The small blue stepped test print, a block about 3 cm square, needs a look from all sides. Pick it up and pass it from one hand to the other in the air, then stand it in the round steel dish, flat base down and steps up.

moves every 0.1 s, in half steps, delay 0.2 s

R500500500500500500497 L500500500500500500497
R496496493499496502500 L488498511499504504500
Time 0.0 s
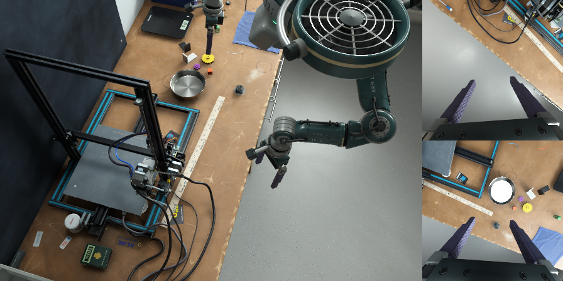C559 R488796527489599490502510599080e515719582 L533793393488599496454498589080e594724391

R487490483498490507492 L472494528500510510492
R478480470495484514500 L450490549500518516500
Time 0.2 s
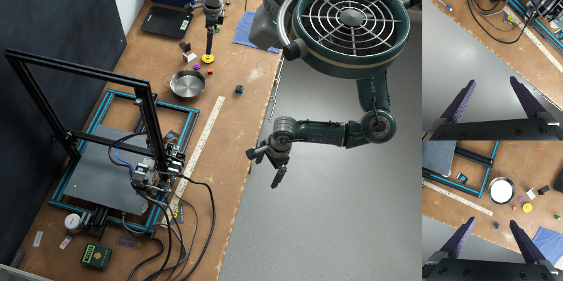C559 R488796527489599490502510599080e515719582 L532793393488599496454498589079e594724391

R469474460495478520495 L432486566499524523495
R464470453493474522500 L420484576499526527500
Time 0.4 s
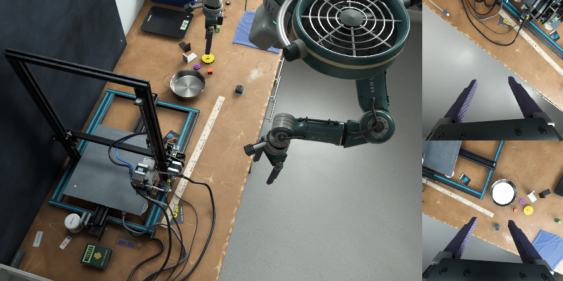C559 R487795525487598488497511599072e515720582 L529792397484599497458496591072e593724392

R463470449491472523494 L417482580499528529495
R463468449491470523500 L417482580501528529500
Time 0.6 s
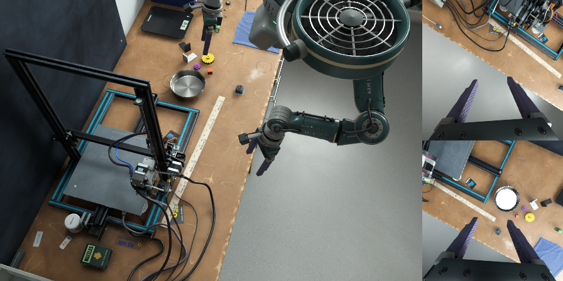C559 R484792521481597485488513598067e514720581 L522791404476597498467494594067e591727393

R465468449491470523495 L419480580501528529494
R463466449491472523500 L419480580499528529500
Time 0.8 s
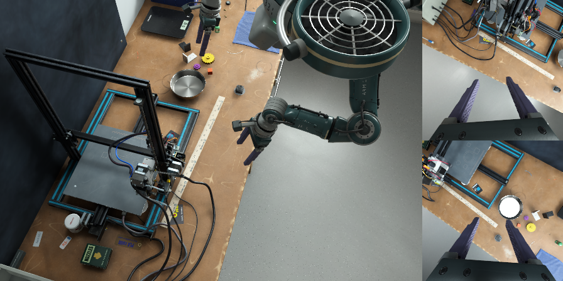C559 R480789516475595480478514596061e513722580 L513789412466594500477491597062e588730394

R465468449491472523495 L420480584499528529495
R465468449491472523500 L421482581499528527500
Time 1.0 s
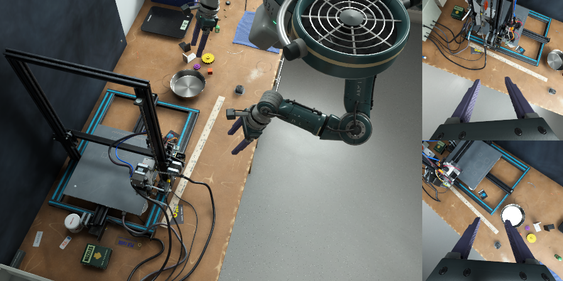C559 R476785511470592475466515593056e512723579 L505787420457590504487489599056e584733397

R465468449492472525495 L419480582501528529495e455528536
R465466449491472523500 L419480582501528529500
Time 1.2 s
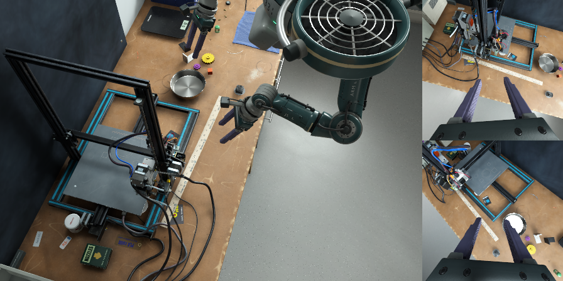C559 R473782506465589469456514589051e511724577 L497785428449586508498489599051e579736399

R467466449491472523495 L422480583501528529495
R467466449491472523500 L421478581499528529500e447504528
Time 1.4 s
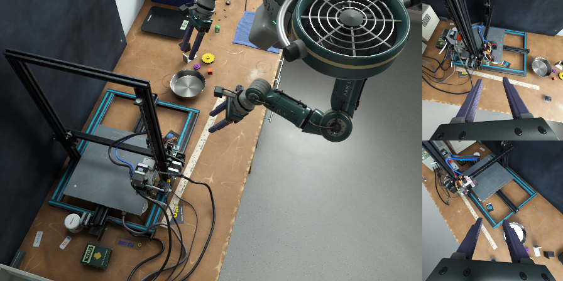C559 R469779501461585463447512584046e509725576 L489783436442581513508489599046e574738403

R467468450491472523495 L423480581499528529495e441488519
R467466450493472522500 L423480581499528529500e433474513
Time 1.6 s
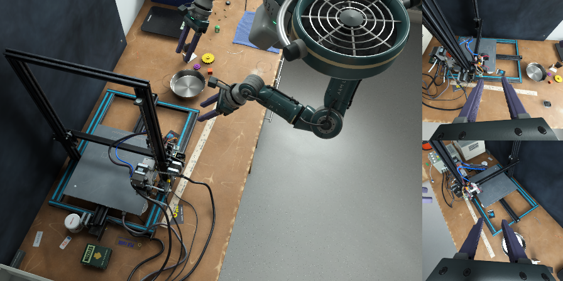C559 R466775495459580457438510578041e508725574 L481781445436575519519491598041e569740406

R468468452493474522500 L427480578500528527500e431466511
R473472459492478518500 L438482565499524523500e437468513
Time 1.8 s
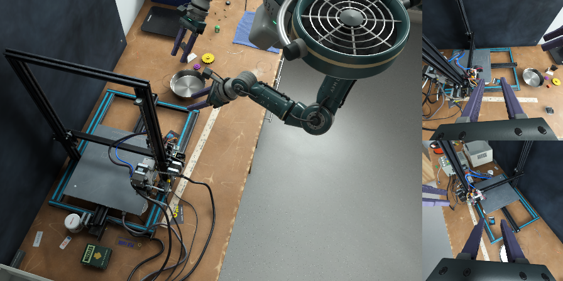C559 R462772490457576451430507571036e507726573 L473779453431568525529494595036e563740409

R482480469495482514500 L454486548500518516500e453474512
R489488482498490509500 L474494529500510510500e473482509
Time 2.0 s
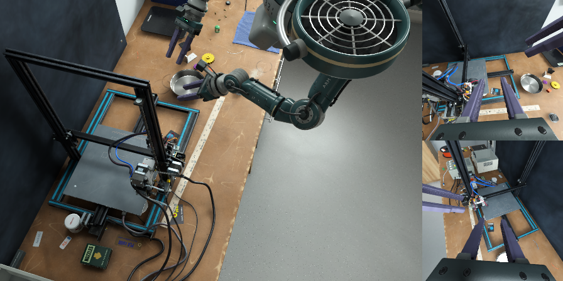C559 R459769486456571445424503564036e505727571 L466777461428562532539498592036e556737410

R496496493499496504497 L490498511501504504497
L498500500500500502497
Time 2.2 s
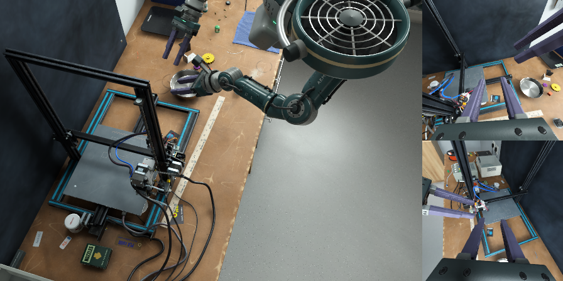C559 R458767483457569442420500560036e504727570 L462776466427558536544500590036e551734412

L501500498500500500497
R500500500
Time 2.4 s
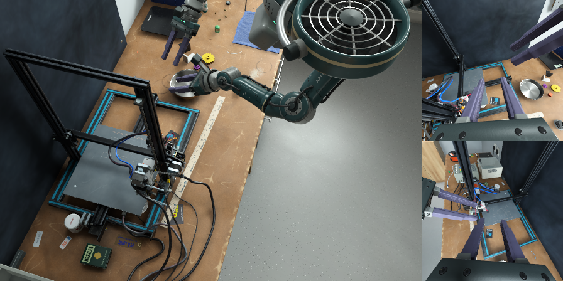C559 R457767482456568441420500559036e503727569 L461776466427557537545500589036e549733412

L500500500
hold
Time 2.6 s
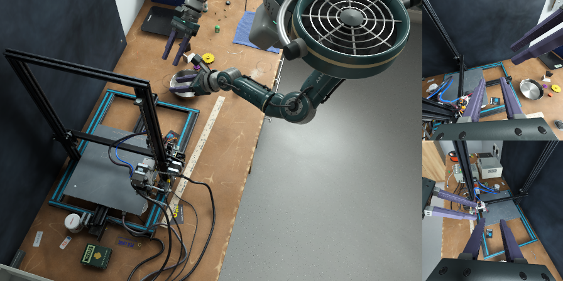C559 R457767483456568441420500559033e503727570 L461776466427557537545500589033e550733412

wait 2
R500502500 L500502500
R500508500e502512500 L500508500e500510500
R500516500e502522500 L500516500e500518500
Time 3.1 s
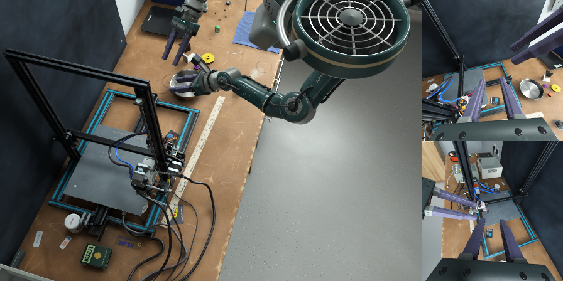C559 R457767482456568441420500559033e503727569 L461776466427557537545500589033e549733412

R502526500e502530500 L500526500e500528498
R500532500e500534502 L500532500e500534498
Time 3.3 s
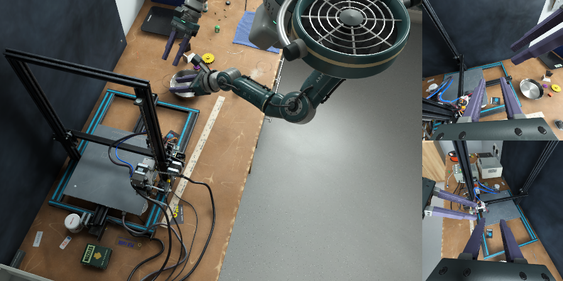C559 R457767482456568441420500559033e504728569 L461777466427557536545500589033e550733412

R500542500e500542502 L500542500e500542500
R500548500e502546500 L500548500e500546500
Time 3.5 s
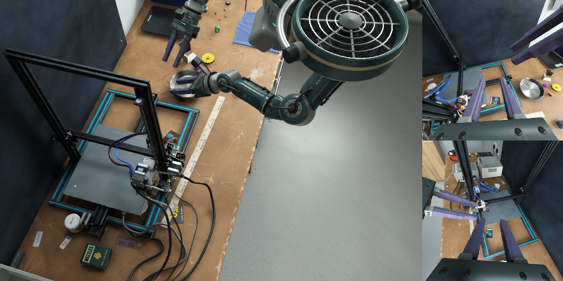C559 R457770482456568441420500559033e504731569 L461779466427557537545500589033e549736412

R500556500e504550499 L500556500e501550504
R500554500e502546500 L500554500e500548502
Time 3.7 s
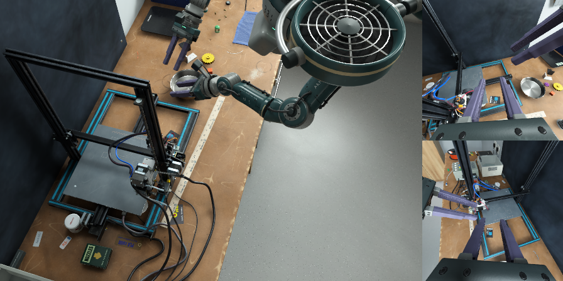C559 R457774482456568441420500559033e504735569 L461783466427557537545500589033e549740412

R500550500e502546500 L500550500e500546502
R498542500e500542500 L500544500e500544500
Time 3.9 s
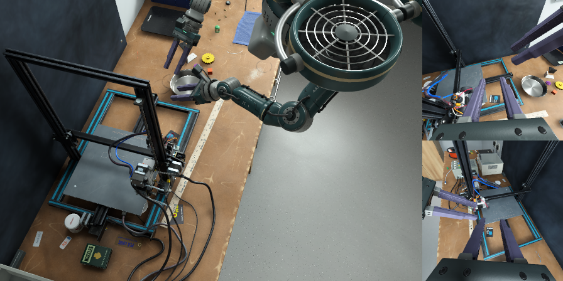C559 R457780482456568441420500559033e504740569 L461789466427557536545500589033e550745412

R500542500e500542502 L500542500e500542500
R500540500e499542502 L500540500e500542498
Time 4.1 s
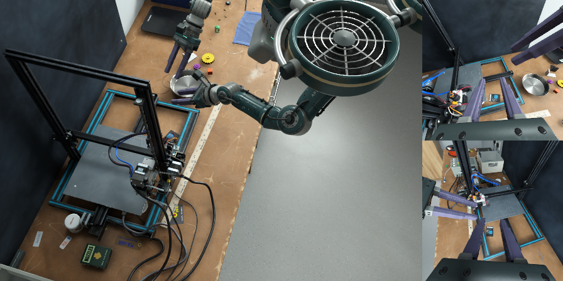C559 R457785482456568441420500559033e504744569 L461794466427557537545500589033e550749413

R500544500e500544500 L500542500e500544498
R500544500e500546500 L500546500e500546500
